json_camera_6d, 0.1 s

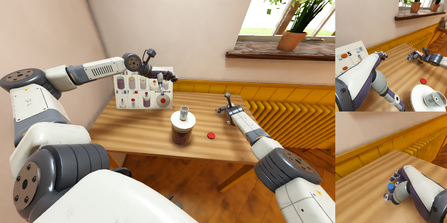R 376 -22 799, -32 8 94, 89 -32 33, 28, tips 15 17 124, 15 76 125, 6 44 74, -10 41 66, -21 39 60. L 17 -127 588, 56 76 32, -47 61 -63, 96, tips 15 31 112, 21 -125 112, 4 -125 113, -12 -126 110, -29 -121 89. Base. Head 36 44. Camera 578, 0 -72 -70
{"right": {"position": [0.376, -0.022, 0.799], "rotation": [-0.329, -0.944, -0.034, 0.887, -0.322, 0.332], "gripper": 0.028, "thumb": [0.015, 0.017, 0.124], "index": [0.015, 0.076, 0.125], "middle": [0.006, 0.044, 0.074], "ring": [-0.010, 0.041, 0.066], "little": [-0.021, 0.039, 0.060]}, "left": {"position": [0.017, -0.127, 0.588], "rotation": [0.678, -0.207, -0.705, -0.471, 0.615, -0.633], "gripper": 0.096, "thumb": [0.015, 0.031, 0.112], "index": [0.021, -0.125, 0.112], "middle": [0.004, -0.125, 0.113], "ring": [-0.012, -0.126, 0.110], "little": [-0.029, -0.121, 0.089]}, "base": [0.000, 0.000, 0.000], "head": [0.621, 0.770]}

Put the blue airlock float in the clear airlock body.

{"right": {"position": [0.377, -0.021, 0.799], "rotation": [-0.329, -0.944, -0.033, 0.888, -0.321, 0.331], "gripper": 0.028, "thumb": [0.015, 0.017, 0.124], "index": [0.015, 0.076, 0.125], "middle": [0.006, 0.044, 0.074], "ring": [-0.010, 0.041, 0.066], "little": [-0.021, 0.039, 0.060]}, "left": {"position": [0.017, -0.127, 0.588], "rotation": [0.678, -0.207, -0.705, -0.471, 0.615, -0.633], "gripper": 0.096, "thumb": [0.015, 0.032, 0.112], "index": [0.021, -0.125, 0.112], "middle": [0.004, -0.125, 0.113], "ring": [-0.012, -0.126, 0.109], "little": [-0.029, -0.121, 0.089]}, "base": [0.000, 0.000, 0.000], "head": [0.618, 0.769]}
